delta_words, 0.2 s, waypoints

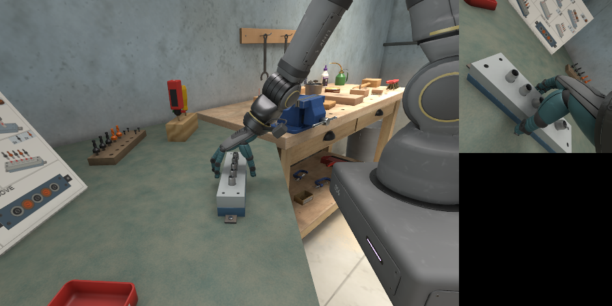R 2 265 495, 1 100 0, -100 1 8, 74, tips 13 -4 105, 20 83 105, 5 83 105. Base. Camera 1167, -2 39 92, 100 4 0

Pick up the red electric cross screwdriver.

R left 1 up 35 ccw 1 close 1t500500500i500501500m500500500 B500501500
